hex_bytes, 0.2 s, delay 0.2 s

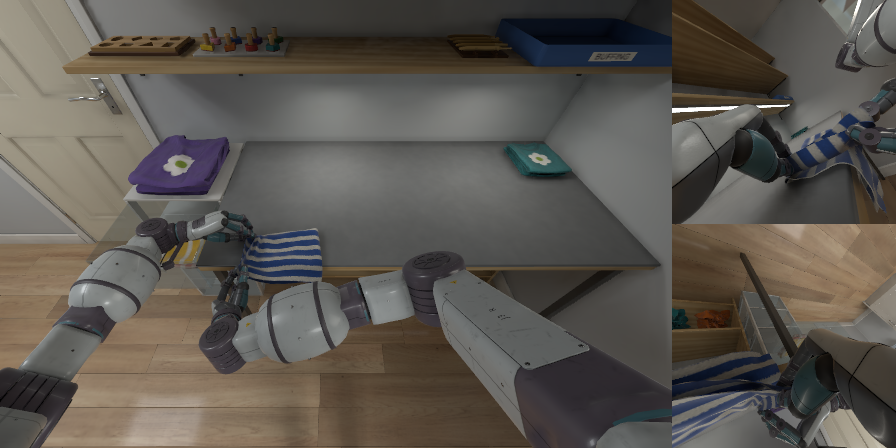R -274 672 400, 9 0 100, -71 70 7, 0, tips 17 41 152, 27 56 152, 6 59 152. L -280 656 532, 72 66 22, -62 75 -21, 0, tips 22 -49 155, 31 -67 156, 4 -58 153. Base. Head 0 49. Camera 1492, 0 75 66, 100 0 0

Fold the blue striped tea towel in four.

800800800800800800BA98037EA8027FF8327F37FF858807800800800800800800FFF800800800800800800800800800800800800800800
